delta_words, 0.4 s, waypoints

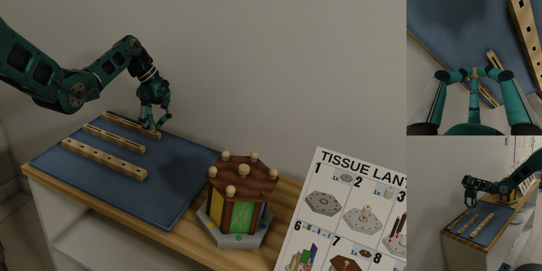R -110 580 875, -1 100 -1, -100 -1 6, 11, tips 0 -12 151, 12 7 151, -13 7 151. Base. Camera 668, 4 57 82, 100 -8 0

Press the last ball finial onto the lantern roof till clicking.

R right 81 up 59 near 73 tipnear 2 cw 18 tipleft 1 open 22t500531478i463479466m537479466 B500500500
